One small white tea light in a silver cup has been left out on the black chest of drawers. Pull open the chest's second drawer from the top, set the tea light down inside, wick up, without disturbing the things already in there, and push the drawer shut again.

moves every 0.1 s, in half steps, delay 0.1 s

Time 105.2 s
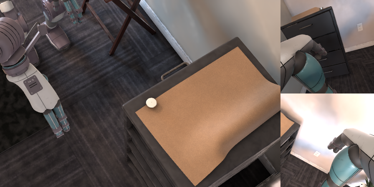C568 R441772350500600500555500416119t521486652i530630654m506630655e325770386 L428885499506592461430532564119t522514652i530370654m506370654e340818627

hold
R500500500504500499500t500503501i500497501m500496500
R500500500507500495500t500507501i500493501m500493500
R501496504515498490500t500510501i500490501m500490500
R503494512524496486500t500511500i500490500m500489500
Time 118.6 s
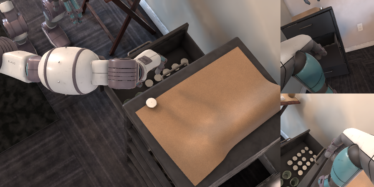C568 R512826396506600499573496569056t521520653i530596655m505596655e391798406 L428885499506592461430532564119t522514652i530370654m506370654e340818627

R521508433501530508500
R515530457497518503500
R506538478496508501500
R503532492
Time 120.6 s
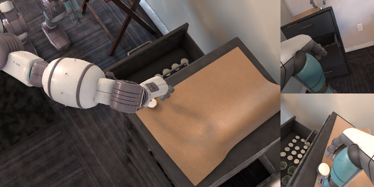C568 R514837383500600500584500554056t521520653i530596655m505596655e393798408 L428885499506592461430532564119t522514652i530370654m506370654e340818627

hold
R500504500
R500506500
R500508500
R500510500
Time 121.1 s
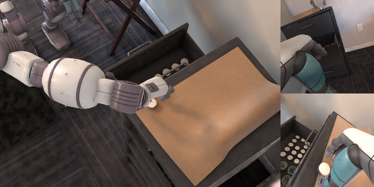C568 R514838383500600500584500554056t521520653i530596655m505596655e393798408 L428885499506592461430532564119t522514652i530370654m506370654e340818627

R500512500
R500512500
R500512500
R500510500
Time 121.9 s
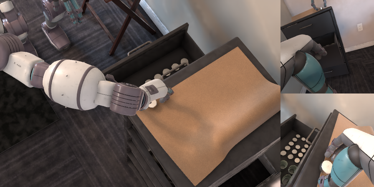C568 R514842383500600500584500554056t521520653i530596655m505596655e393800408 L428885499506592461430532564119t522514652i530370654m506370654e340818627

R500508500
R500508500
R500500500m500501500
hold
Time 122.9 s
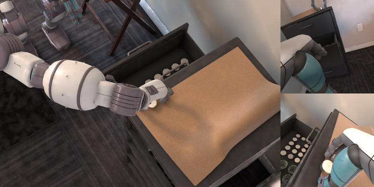C568 R514843383500600500584500554056t521520653i530596655m506596655e393800408 L428885499506592461430532564119t522514652i530370654m506370654e340818627

R500498500t500505500i500495500m500495500
Rt500505500i500495500m500495500
Rt500504500i500495500m500495500
Rt500504500i500495500m500495500
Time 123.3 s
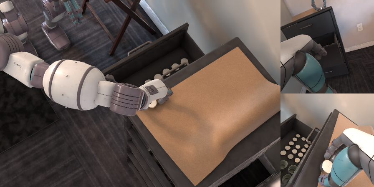C568 R514843383500600500584500554045t521525653i530590655m506590655e393800408 L428885499506592461430532564119t522514652i530370654m506370654e340818627

Rt500504500i500495500m500495500
Rt500504500i500495500m500495500
Rt500504500i500495500m500495500
Rt500504500i500495500m500495500
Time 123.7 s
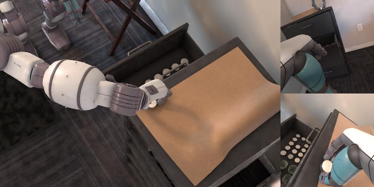C568 R514843383500600500584500554034t522529653i530584655m506584655e393800408 L428885499506592461430532564119t522514652i530370654m506370654e340818627

Rt500504500i500494500m500495500
Rt500501500i500499500m500499500
Rt500506499i500497499m500499499
Rt501511498i500495498m500498499
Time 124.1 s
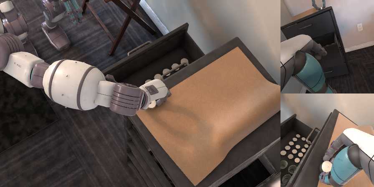C568 R514843383500600500584500554032t522530654i530582655m506582655e393800408 L428885499506592461430532564119t522514652i530370654m506370654e340818627

Rt501513497i500493497m500497498
Ri500493498
Rt500510498m501495499
Rt500507498m501495499
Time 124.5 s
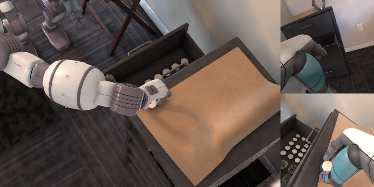C568 R514843383500600500584500554029t522532653i530581654m505582654e393800408 L428885499506592461430532564119t522514652i530370654m506370654e340818627

Rt500507499
Ri499494499
R500498500t500509498i499495499m500496499
R500490500
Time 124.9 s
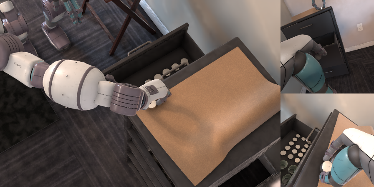C568 R514843383500600500584500554030t522531653i530580654m506581655e393800408 L428885499506592461430532564119t522514652i530370654m506370654e340818627

R499478503
R496458512
R494448528502496499500
R485468560506482498500
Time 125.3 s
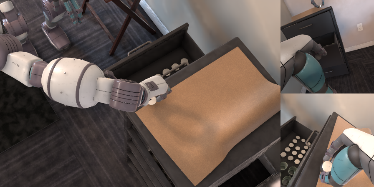C568 R514836385500600500584500554030t522531653i530580654m506581655e392799407 L428885499506592461430531564119t522514652i530370654m506370654e340818627

R478502589508472499500
R475538598509470501500t501511498i500494499
R476560596508470499500t501512497i500493498m500495498
R478578589506474500500t501513497
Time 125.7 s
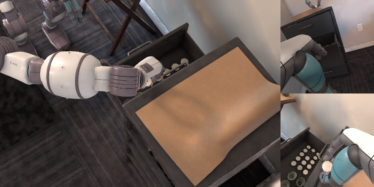C568 R509838404501600504572496569029t522531653i530580655m506581655e388804408 L428885499506592461430531564119t522514652i530370654m506370654e340818627

R479586582505478502500
R479592575503482503500
R482596572503486501500
R482602563501490502500t500508499i500495499m501497499
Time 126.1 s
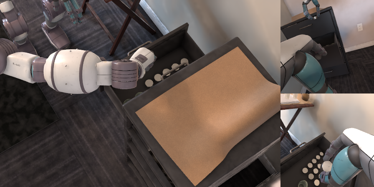C568 R504859423500600507560495580029t522531653i530580654m505581654e383820414 L428885499506592461430531564119t522514652i530370654m506370654e340818627

R484604556499494503500
R485608549497496503500e487554533
R489610541497498503500t500510498m500496499e491552536
R492614533496500501500e493544535
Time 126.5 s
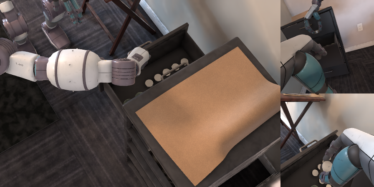C568 R500880433497600505557497582030t522531653i530580655m506581655e381829419 L428885499506592461430531564119t522514652i530370654m506370654e340818627

R493612525496502501500t501512497i499494498
R494604517t501513497i499493498m501495498
R497588510
R497570503
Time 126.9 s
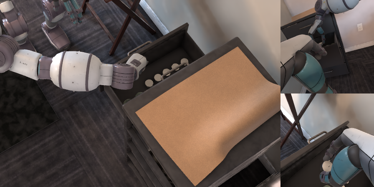C568 R499904438496600504558499582029t522532653i530580654m506581655e381837426 L428885499506592461430532564119t522514652i530370654m506370654e340818627

R498554501
R500536500
R500520500
R500508500
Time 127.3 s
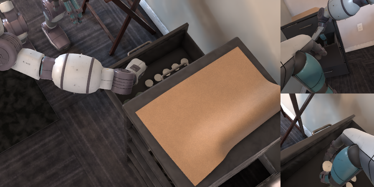C568 R499914438496600504558499582029t522532653i530580654m506581655e382840430 L428885499506592461430532564119t522514652i530370654m506370654e340818627

R500502500498500501500
hold
hold
R500512500
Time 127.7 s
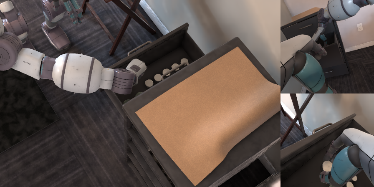C568 R499915438496600503558500582029t522532653i530580654m506581655e382840430 L428885499506592461430532564119t522514652i530370654m506370654e340818627

R500528500
R500552500
R502568499
R502568499
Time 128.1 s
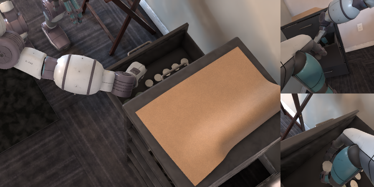C568 R499923438496600503558500582029t522532653i530580654m506581655e384841433 L428885499506592461430532564119t522514652i530370654m506370654e340818627

R500554500
R500534500
R499520498
R502508499
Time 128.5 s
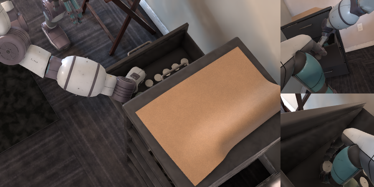C568 R499933438495600503558500582029t522532653i530580654m506581655e388842437 L428885499506592461430532564119t522514652i530370654m506370654e340818627

hold
hold
hold
R500502500
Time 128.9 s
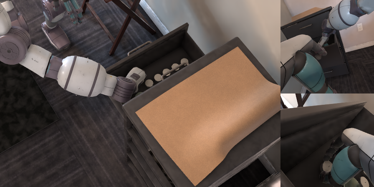C568 R499934438496600503558500582029t522532653i530580654m506581655e389842438 L428885499506592461430532564119t522514652i530370654m506370654e340818627

R500506500
R500510500
R500510500
R500510500
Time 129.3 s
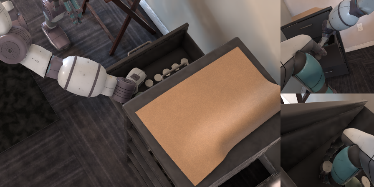C568 R499936438496600503558500582029t522532653i530580654m506581655e389843439 L428885499506592461430532564119t522514652i530370654m506370654e340818627

R500510500
R500510500
R500510500
R500510500
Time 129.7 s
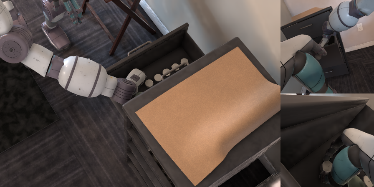C568 R499938438496600503557500582029t522531653i530580654m506581654e391843440 L428885499506592461430532564119t522514652i530370654m506370654e340818627

R500498500
hold
hold
R500500500
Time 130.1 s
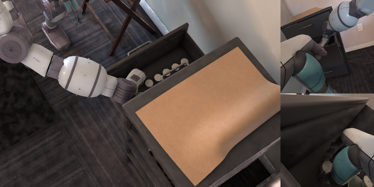C568 R499938438496600503557500582029t522531653i530580654m506581654e390843440 L428885499506592461430531564119t522514652i530370654m506370654e340818627

hold
hold
Rt500507499i500496499m500497499
Rt500501500i500499500m500499500
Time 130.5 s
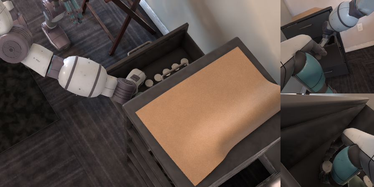C568 R499938438496600503558500582029t522531653i530580654m506581654e390843440 L428885499506592461430532564119t522514652i530370654m506370654e340818627

Rt500499500i500501500m500501500
hold
Rt500500499i500501500m500501500
Rt500499500i500501500m500501500
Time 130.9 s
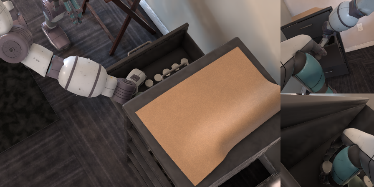C568 R499938438496600503558500582032t522529653i530581655m506583655e390843440 L428885499506592461430532564119t522514652i530370654m506370654e340818627

Rt500496500i500505500m500505500
Rt500492500i500510500m500510500
Ri500510500
Rt500497500
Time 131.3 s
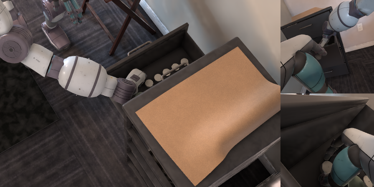C568 R499938438496600503558500582045t522524653i530588655m506590655e390843440 L428885499506592461430532564119t522514652i530370654m506370654e340818627

hold
hold
R500496500
R500486500
R498468501
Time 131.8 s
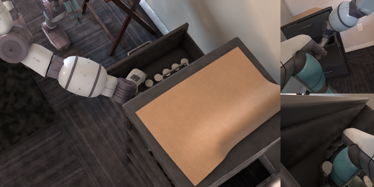C568 R499937438496600503558500582050t522523653i530593655m506593655e390843439 L428885499506592461430532564119t522514652i530370654m506370654e340818627

R498446501
R500430500
R500420500
R498424501
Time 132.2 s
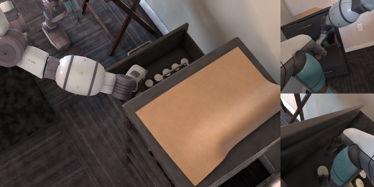C568 R499926438496600502558500582050t522523653i530593655m506593655e385842434 L428885499506592461430532564119t522514652i530370654m506370654e340818627

R498440501
R500462500
R500484500
hold
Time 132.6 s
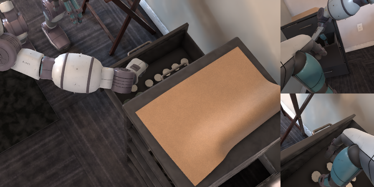C568 R499913438496600502558500582050t522523653i530593655m506593655e382839429 L428885499506592461430532564119t522514652i530370654m506370654e340818627

hold
hold
R500488500
R500474500t500503500i500498500m500498500
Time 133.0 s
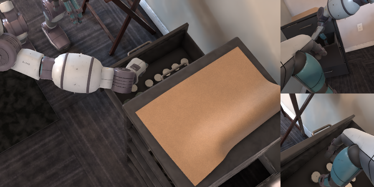C568 R499913438496600503558500582050t522523653i530593655m506593655e382839429 L428885499506592461430532564119t522514652i530370654m506370654e340818627

R499450503497500499500t500507500i500495500m500494500
R493430509496496500500t499510500i500491500m500491500
R481410527485490500500t499511500i500490500m500489500
R466408548471486499500t500503500i500495500m500494500
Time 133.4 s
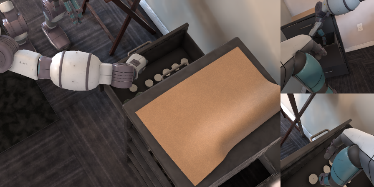C568 R498900439496600499556503583035t521530653i530586655m506586655e378836423 L428885499506592461430532564119t522514652i530370654m506370654e340818627

R447442571461480499500t500503500i500495500m500495500
R432488583456476498500t500499500i500499500m500499500
R427526586454474497500t500503499i500497499m500498499
R426552579454474497500t500501500i500498500m500499500
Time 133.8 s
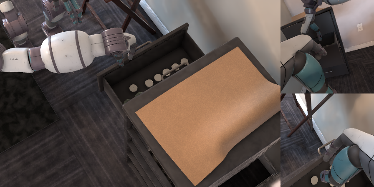C568 R488890451501596473545524586026t521534653i530581655m506580655e371834419 L427885499506592461430532564119t522514652i530370654m506370654e340818627

R437574564454474497500t501500500i500499500
R449586540455476496500t500503500i500498500m500499500
R478572509469484497500t500501500i500499500m500500499
R502546484484492498500t500501500
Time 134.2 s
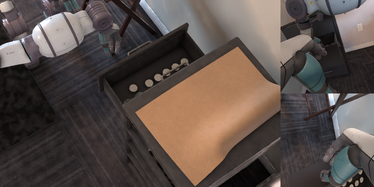C568 R475904463512580442531553579024t522535653i530579654m506579655e366839421 L427885499506592461430532564119t522514652i530370654m506370654e340818627

R513522478i500501500m500501500
R510508483500498500500
R516500476t500501500
R523500465e513484490
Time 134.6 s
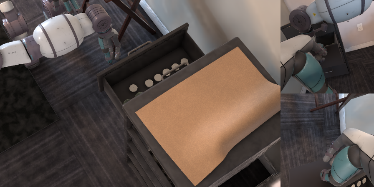C568 R476910460515576436528558576023t522536653i530579654m506579654e366840422 L428885499506592461430532564119t522514652i530370654m506370654e340818627

R533500452e519480488
R540498439e522480489
R549500424500500500500t497497501e526478490
R558498414e531474492
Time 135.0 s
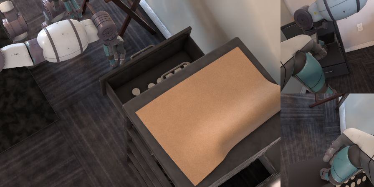C568 R484910448515576437528558576020t524539653i530579654m506580654e372835420 L428885499506592461430532564119t522514652i530370654m506370654e340818627

R560498409t496496501e536474494
R558498410t496496501e537474496
R556498415t496495500e538476498
R552498421e538478502
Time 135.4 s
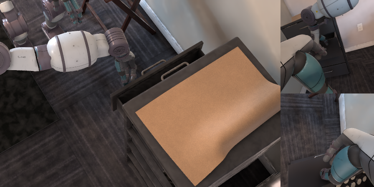C568 R495910431514576437528558576021t523539653i530579654m506580654e378831419 L428885499506592461430532564119t522514652i530370654m506370654e340818627

R546498432t496495500e536480503
R537498442t496496501
R529498454
R524498462
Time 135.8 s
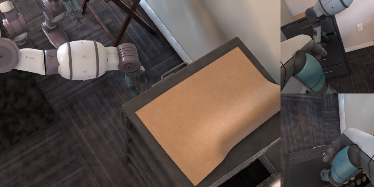C568 R506910415514576437528558577023t521537653i530579654m506580654e387826420 L428885499506592461430532564119t522514652i530370654m506370654e340818627

R516500476
R510500487
R504500494
hold
